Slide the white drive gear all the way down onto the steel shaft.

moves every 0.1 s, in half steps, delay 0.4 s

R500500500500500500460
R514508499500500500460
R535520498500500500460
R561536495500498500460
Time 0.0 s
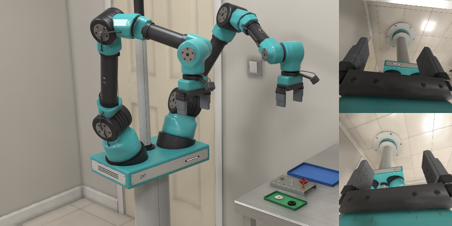C517 R517626674501600499424500435094 L612641743500600500424500435094

R580548493500498500467
R592558492
R592560492
R589562492500498500500
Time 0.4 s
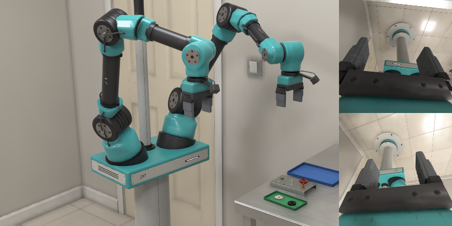C517 R525630673501600499425500434062 L612641743500600500424500435094

R589566492
R586568492
R583570493
R580574493
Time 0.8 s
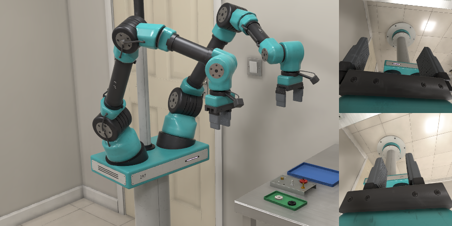C517 R544643672500600500425500433038 L612641743500600500424500435094

R578578493498498499500
R575580494
R569582494500498500500
R566588494
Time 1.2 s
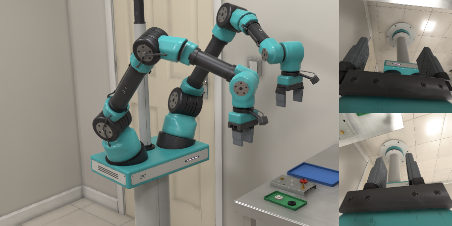C517 R562659670500600500426500433038 L612641743500600500424500435094

R559590494
R551584495
R539574496500498500500
R528556497
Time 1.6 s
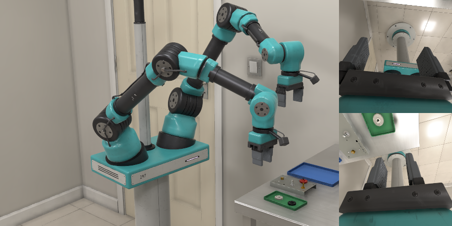C517 R578677669499600500427500432038 L612641743500600500424500435094

R517542498
R508524499
R503510500
hold
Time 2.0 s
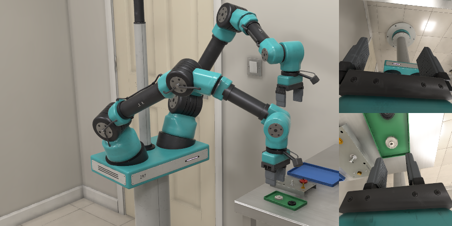C517 R587693668499600500427499432038 L612641743500600500424500435094

R500500500
hold
R503510497
R505528494
R505538494
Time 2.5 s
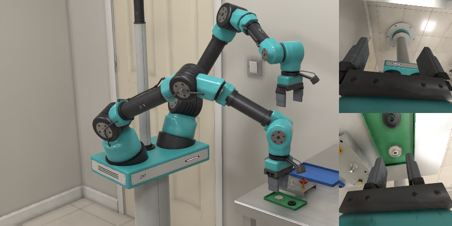C517 R588696668499600500427500432038 L612641743500600500424500435094

R503532497
R501522498
R500516500
R500508500
hold
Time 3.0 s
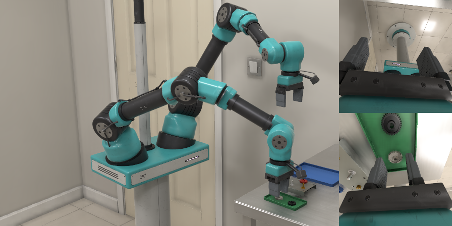C517 R589702667499600500427500432038 L612641743500600500424500435094

R500500500501500498462
hold
hold
hold
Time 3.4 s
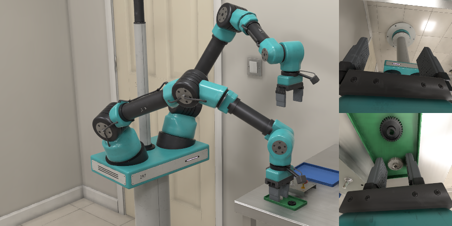C517 R589705667499600500427500431038 L612641743500600500424500435094

hold
hold
R500482500499510502500
R503464503499524502500
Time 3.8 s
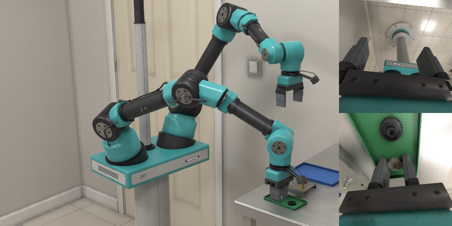C517 R589705667500600501427500431027 L612641743500600500424500435094

R508452509498540499500
R511452514500554500500
R516450521500560500500
R521456525500560500500
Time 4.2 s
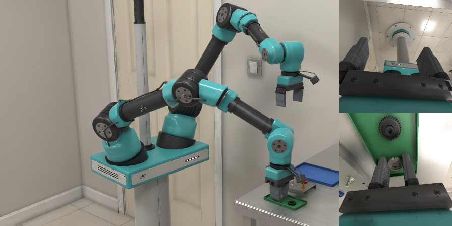C517 R589701667500600500422500438027 L612641743500600500424500435094

R528462533500560500500
R531470535500560500500
R534480541499560502500
R536488542500560500500
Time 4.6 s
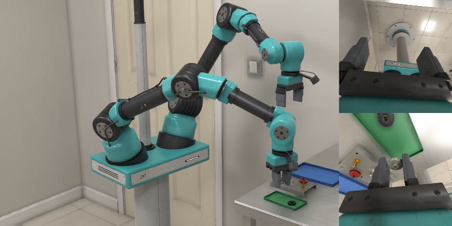C517 R593691671500600500403500476027 L612641743500600500424500435094

R533500539500560500500
R528508533500558500500
R521518522500550500500
R511520512500538500500
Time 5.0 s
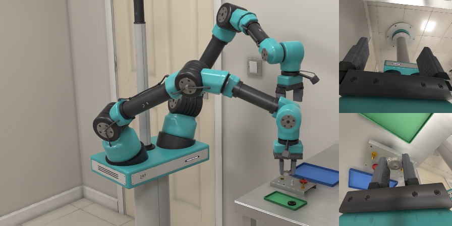C517 R600686680500600500402500522027 L612641743500600500424500435094

R503514505500522500500
hold
hold
hold
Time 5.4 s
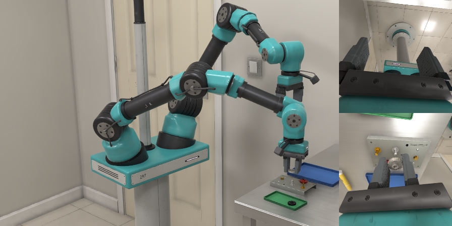C517 R604688685500600500415500553027 L612641743500600500424500435094

R500502500
R500506500
R500508500500498500500
R500510500
R502510501
R502510501
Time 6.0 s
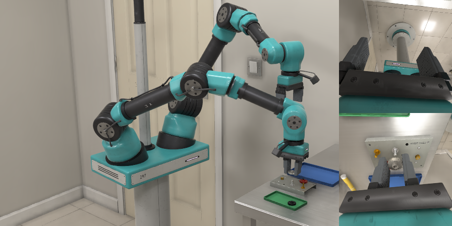C517 R605690685500600500419500558027 L612641743500600500424500435094

R502508501500498500500
R500510500
R500510500
R502510501
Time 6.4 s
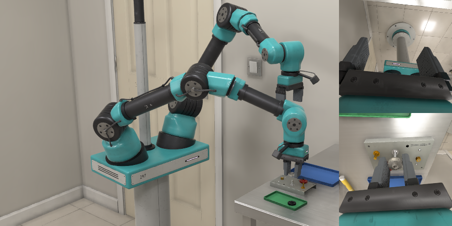C517 R605692685500600500418500558027 L612641743500600500424500435094

R502508501
R500510500
R500510500
R500512500
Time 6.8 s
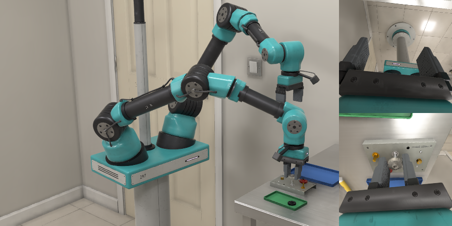C517 R605694686500600500418500557027 L612641743500600500424500435094

R500512500
R500512500
R500494500
hold
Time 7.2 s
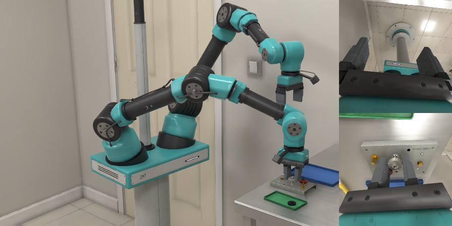C517 R605696686500600500418500557027 L612641743500600500424500435094

hold
hold
hold
hold
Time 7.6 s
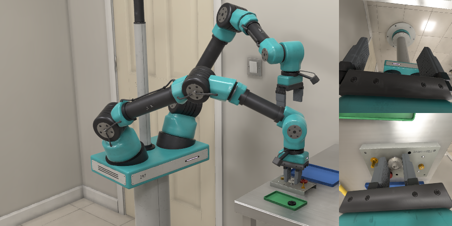C517 R605697686500600500418500557027 L612641743500600500424500435094

R500500500500496500500
R500502500500492500500
R500504500500492500500
R500504500
R500506500
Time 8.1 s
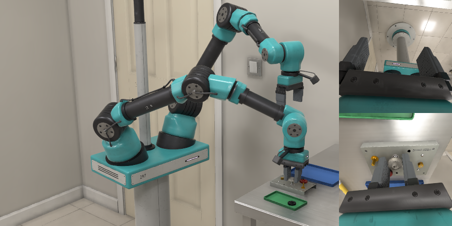C517 R605697686500600500417500556027 L612641743500600500424500435094

R500510500
R500514500
R500500500
hold
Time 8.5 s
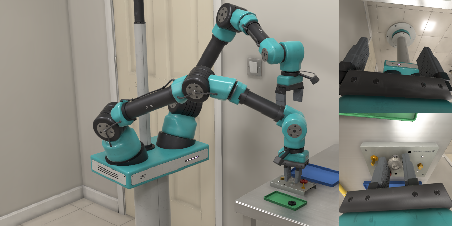C517 R605697686500600500415500553027 L612641743500600500424500435094

hold
hold
hold
hold
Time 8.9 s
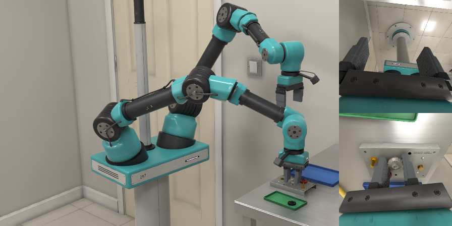C517 R605697686500600500415500553027 L612641743500600500424500435094

hold
R500504500
R500508500
R500510500
R500508500
R500510500
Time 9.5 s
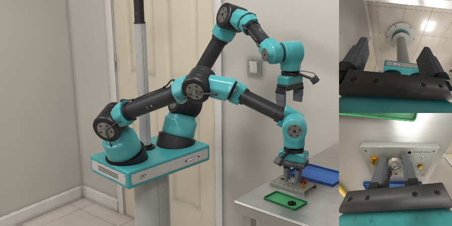C517 R605697686500600500415500553027 L612641743500600500424500435094

R500510500
R500510500
R500508500
hold
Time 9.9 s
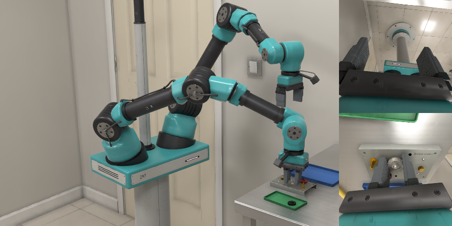C517 R605699686500600500415500553027 L612641743500600500424500435094

R500510500
hold
hold
R500506500
R500504500500500500510
R500504500500500500509
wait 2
R500496500
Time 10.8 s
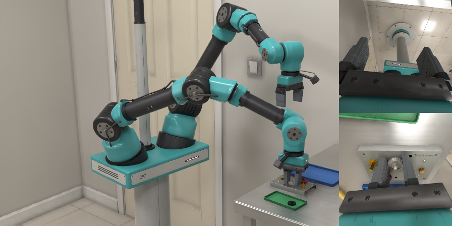C517 R605700686500600500415500553027 L612641743500600500424500435094

R500482500
R500464500
R500438500
R500418500
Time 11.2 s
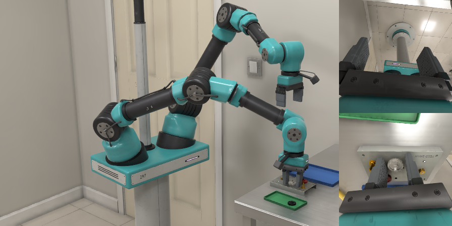C517 R605701686500600500415500553036 L612641743500600500424500435094

R503402500
R501404498
R500422500
R500450500
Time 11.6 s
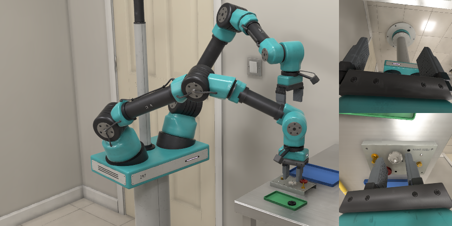C517 R605693686500600500415500553036 L612641743500600500424500435094

R500474500
hold
hold
hold
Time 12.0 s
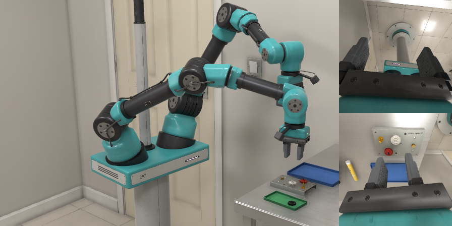C517 R605672686500600500415500553036 L612641743500600500424500435094

R500500500
hold
hold
hold
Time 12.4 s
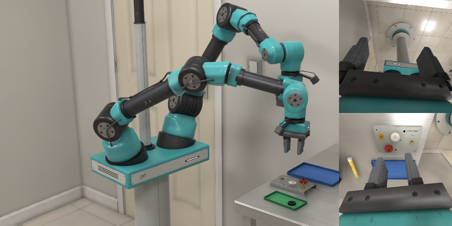C517 R605670686500600500415500553036 L612641743500600500424500435094

hold
hold
hold
hold
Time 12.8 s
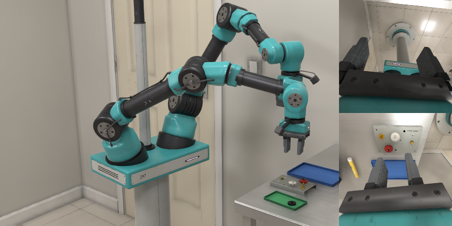C517 R605670686500600500415500553036 L612641743500600500424500435094

hold
hold
hold
hold
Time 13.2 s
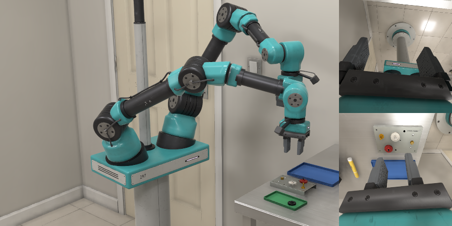C517 R605670686500600500415500553036 L612641743500600500424500435094

done
